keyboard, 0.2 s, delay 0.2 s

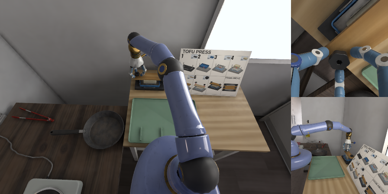R -58 666 646, 0 100 -1, 28 -1 -96, 42, tips 0 -29 147, 25 14 147, -25 14 146. Base. Camera 773, 0 83 56, 100 0 0

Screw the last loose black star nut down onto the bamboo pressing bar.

> e4 x8 thumb 0 4 0 index -5 -3 0 middle 4 -2 0
